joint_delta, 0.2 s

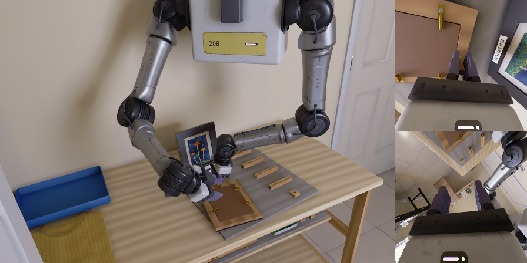R joints 35 14 -63 75 -93 95 114, 361 3 244, -70 35 -63, -70 -54 47, 52. L joints -7 9 -71 88 0 -64 20, 101 -76 66, 1 -25 -97, -77 -62 15, 11. Torso joints 650. Base. Camera 1076 270 854, -81 -34 -47, -36 93 -7

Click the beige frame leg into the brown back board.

L502498501488502509498489 B500500500
